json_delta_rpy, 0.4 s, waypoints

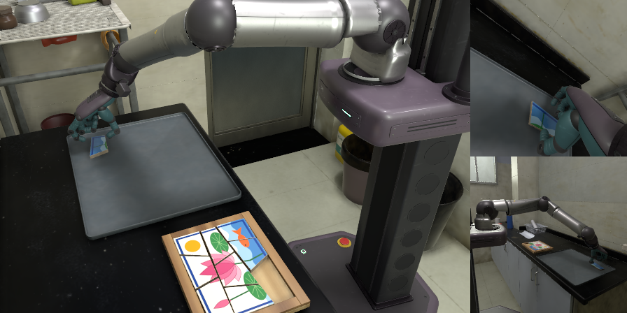R 674 -247 31, 0 0 -100, 100 3 0, 33, tips 15 14 109, 15 80 110, 6 44 74, -10 41 66, -21 39 60. Base. Camera 577 775 623, -22 -80 -56, -96 27 -1

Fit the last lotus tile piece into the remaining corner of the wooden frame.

{"arm": {"position": {"x": 0.9, "y": 3.5, "z": -19.9}, "rotation": {"roll": -0.1, "pitch": -0.4, "yaw": 0.0}, "thumb": {"thumb_x": -0.1, "thumb_y": -0.2, "thumb_z": 0.0}, "middle": {"middle_x": 0.0, "middle_y": 0.1, "middle_z": -0.4}, "ring": {"ring_x": 0.0, "ring_y": 0.0, "ring_z": 0.2}, "little": {"little_x": 0.3, "little_y": 0.0, "little_z": -0.1}}, "base": {"forward": 0.0, "left": 0.1, "turn_left": 0.0}}
